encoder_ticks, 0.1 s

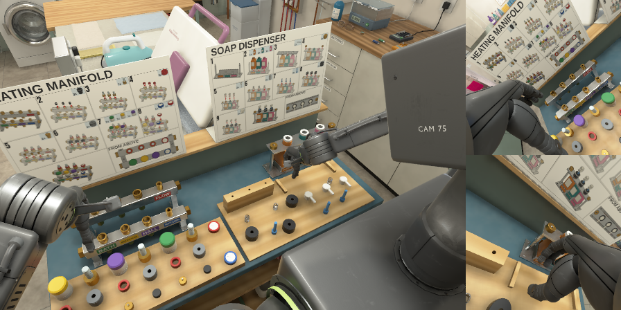R joints 93 50 -120 118 36 -67 103, 501 -207 119, 1 0 -100, 97 -26 1, 37, tips 13 15 105, 20 64 106, 6 64 105, -8 34 55, -18 33 50. L joints 136 96 -116 134 77 -79 39, 401 347 332, 0 0 -100, -100 0 0, 81, tips 13 10 103, 18 -89 104, 3 -90 105, -11 -90 102, -24 -88 86. Torso joints 830. Base. Camera 17 250 794, 64 -33 -69, -45 -89 1
3103,2621,681,3392,2460,1285,3217,37,13,15,105,20,64,106,6,64,105,-8,34,55,-18,33,50,3596,3143,732,3576,2929,1151,2497,81,13,10,103,18,-89,104,3,-90,105,-11,-90,102,-24,-88,86,830,0,0,2048

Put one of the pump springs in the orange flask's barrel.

3044,2535,691,3417,2421,1208,3316,36,13,14,105,20,64,106,6,64,105,-8,34,54,-18,33,50,3597,3143,733,3576,2930,1150,2497,81,13,10,103,18,-89,104,3,-90,105,-11,-90,102,-24,-88,86,830,0,0,2048
